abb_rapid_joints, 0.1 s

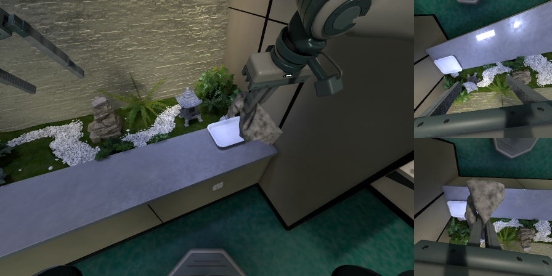R joints 113 40 -79 133 96 -92 79, 489 -123 1256, 40 11 -91, -27 96 0, 10. L joints 100 71 -54 119 -80 105 -116, 509 398 1325, 45 -12 -88, -18 96 -22, 128. Torso joints 782. Base. Head 0 47. Camera 137 2 1506, 68 0 -73, 0 -100 0
T_ROB_R: MoveAbsJ [113.4,39.6,-79.0,133.0,96.2,-91.6,79.4], vmax, fine, tool0;
T_ROB_R: g_MoveTo 9.6;
T_ROB_L: MoveAbsJ [99.6,71.3,-53.5,119.5,-80.3,104.7,-116.3], vmax, fine, tool0;
T_ROB_L: g_MoveTo 128.0;
Set_torso [781.9];
Set_base [0.0,0.0,0.0];
Set_head [0.0,47.0];

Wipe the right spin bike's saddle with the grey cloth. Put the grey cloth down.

T_ROB_R: MoveAbsJ [113.4,39.8,-78.9,133.2,96.2,-91.5,79.1], vmax, fine, tool0;
T_ROB_R: g_MoveTo 5.6;
T_ROB_L: MoveAbsJ [99.6,71.2,-53.5,119.6,-80.2,104.8,-116.1], vmax, fine, tool0;
Set_base [33.4,27.4,5.4];
